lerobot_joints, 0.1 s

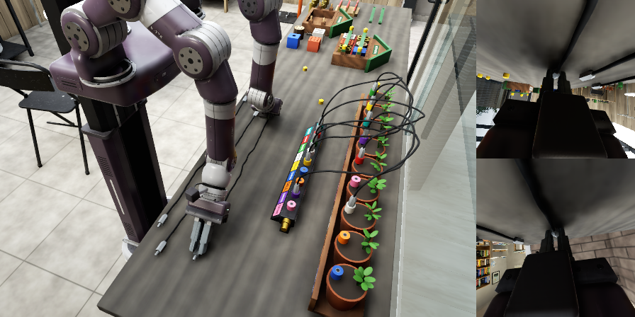R joints 3 54 58 69 -96 45 3, 355 -364 20, 1 -71 -70, 100 2 0, 13. L joints -20 65 35 84 -75 43 7, 349 241 20, -1 70 -72, -100 -2 -1, 13. Torso joints 888. Base. Camera 612 -743 742, -27 67 -69, 93 37 0
{"right_j1.pos": 3.2, "right_j2.pos": 54.4, "right_j3.pos": 58.2, "right_j4.pos": 68.8, "right_j5.pos": -96.0, "right_j6.pos": 45.4, "right_j7.pos": 2.5, "right_grip.pos": 13, "left_j1.pos": -19.6, "left_j2.pos": 65.3, "left_j3.pos": 35.4, "left_j4.pos": 84.2, "left_j5.pos": -74.9, "left_j6.pos": 42.7, "left_j7.pos": 7.4, "left_grip.pos": 13, "t1.pos": 887.7, "forward.pos": 0.0, "left.pos": 0.0, "turn_left.pos": 0.0}

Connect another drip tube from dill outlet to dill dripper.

{"right_j1.pos": 3.3, "right_j2.pos": 50.5, "right_j3.pos": 59.2, "right_j4.pos": 71.4, "right_j5.pos": -95.9, "right_j6.pos": 44.3, "right_j7.pos": 3.7, "right_grip.pos": 0, "left_j1.pos": -19.7, "left_j2.pos": 61.5, "left_j3.pos": 36.1, "left_j4.pos": 86.9, "left_j5.pos": -74.8, "left_j6.pos": 41.6, "left_j7.pos": 8.6, "left_grip.pos": 0, "t1.pos": 888.1, "forward.pos": 0.1, "left.pos": -0.2, "turn_left.pos": 0.0}
